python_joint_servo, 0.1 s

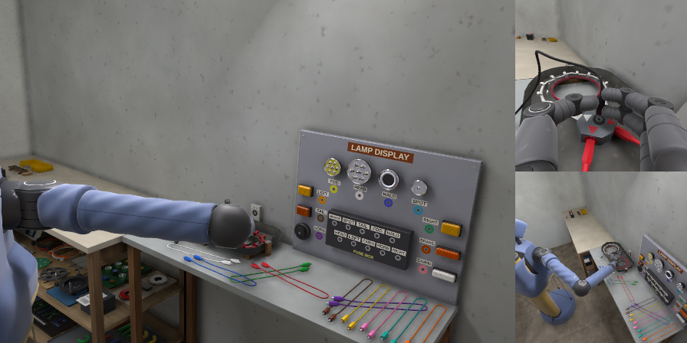R joints 84 118 -107 108 6 21 165, 558 -817 101, 95 20 -24, 22 -97 7, 4, tips 0 -15 159, 15 10 160, -15 12 161. Torso joints 594. Base. Camera -1272 -596 832, 94 -19 -28, -19 -98 4
arm.servo_j([1.463, 2.059, -1.870, 1.889, 0.098, 0.363, 2.887])
arm.gripper.move(0.004)
arm.move_thumb(0.000, -0.015, 0.159)
arm.move_index(0.015, 0.010, 0.160)
arm.move_middle(-0.015, 0.012, 0.161)
torso.move(0.594)
base.move(0.000, 0.000, 0.000)

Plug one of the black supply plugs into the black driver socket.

arm.servo_j([1.470, 2.058, -1.882, 1.891, 0.111, 0.347, 2.889])
arm.gripper.move(0.000)
arm.move_thumb(0.000, 0.004, 0.146)
arm.move_index(0.015, -0.005, 0.151)
arm.move_middle(-0.015, -0.004, 0.151)
